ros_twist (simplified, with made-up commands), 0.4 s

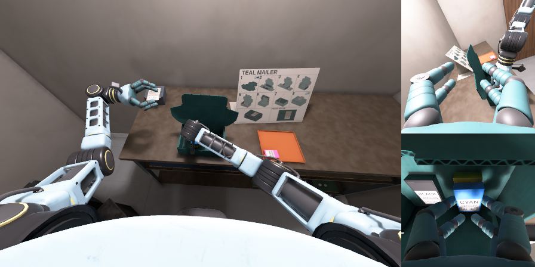R 510 55 846, 47 -1 -88, 2 100 0, 39, tips 19 -26 131, 19 29 131, -19 13 128, -19 -13 128. L 556 231 1074, 10 -99 -4, -90 -8 -43, 48, tips 18 32 130, 19 -32 131, -19 -32 131, -19 32 131. Base. Head 4 56. Camera 125 6 1454, 55 3 -83, 6 -100 0

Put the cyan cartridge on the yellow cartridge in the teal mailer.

right_twist: {linear: {x: 0.000, y: 0.000, z: 0.000}, angular: {x: 0.00, y: 0.00, z: 0.00}}
right_gripper: {position: 0.050}
right_thumb: {thumb_x: 0.000, thumb_y: -0.037, thumb_z: 0.004}
right_index: {index_x: 0.000, index_y: 0.050, index_z: 0.008}
right_middle: {middle_x: 0.000, middle_y: 0.027, middle_z: 0.002}
right_ring: {ring_x: 0.000, ring_y: -0.027, ring_z: 0.002}
left_twist: {linear: {x: 0.000, y: 0.000, z: 0.000}, angular: {x: 0.00, y: 0.00, z: 0.00}}
left_gripper: {position: 0.048}
left_thumb: {thumb_x: 0.000, thumb_y: 0.000, thumb_z: 0.000}
left_index: {index_x: 0.000, index_y: 0.000, index_z: 0.000}
left_middle: {middle_x: 0.000, middle_y: 0.000, middle_z: 0.000}
left_ring: {ring_x: 0.000, ring_y: 0.000, ring_z: 0.000}
cmd_vel: {linear: {x: 0.000, y: 0.000}, angular: {z: 0.000}}
head: {pan: 0.00, tilt: 0.00}
